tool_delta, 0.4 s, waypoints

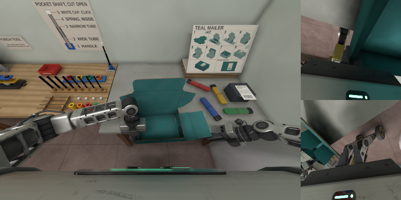R 320 550 136, -60 80 5, 73 56 -39, 16. L -75 530 134, 2 94 -34, 100 0 6, 9. Base. Head 0 55. Camera 1325, 0 82 57, 100 0 0

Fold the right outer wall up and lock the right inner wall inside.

R474423464498492476518 L500500501500500500498 B501500500 E499499
